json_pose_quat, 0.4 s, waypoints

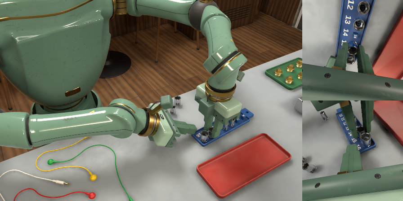R 631 155 24, 26 85 -46, 96 -29 0, 0. L 668 196 30, 0 0 -100, 100 -5 0, 20. Camera 1001 -233 575, -62 44 -65, 58 82 0
{"right": {"position": [0.631, 0.155, 0.024], "rotation": [0.308, -0.686, -0.508, -0.420], "gripper": 0.000}, "left": {"position": [0.668, 0.196, 0.030], "rotation": [0.000, 0.724, 0.690, 0.002], "gripper": 0.020}}

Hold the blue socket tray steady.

{"right": {"position": [0.631, 0.155, 0.020], "rotation": [0.306, -0.689, -0.508, -0.416]}, "left": {"position": [0.668, 0.195, 0.027], "rotation": [0.001, 0.724, 0.690, 0.002], "gripper": 0.033}}
